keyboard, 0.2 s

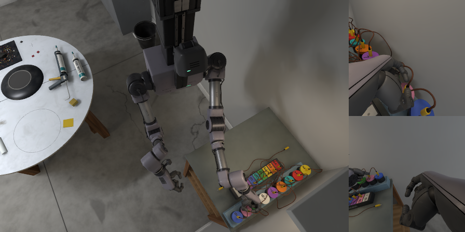R 32 1162 112, 70 70 14, 7 12 -99, 9, tips 16 30 108, 22 63 109, 5 43 74, -11 40 66, -27 38 60. L 383 1223 -37, -14 70 -70, -99 -16 4, 6, tips 16 -32 108, 22 -61 110, 5 -43 74, -11 -40 66, -27 -37 59. Base. Camera 1367, -1 92 38, 100 1 0

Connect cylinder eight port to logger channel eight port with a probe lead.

L> x6 thumb 0 -5 0 index 0 3 0
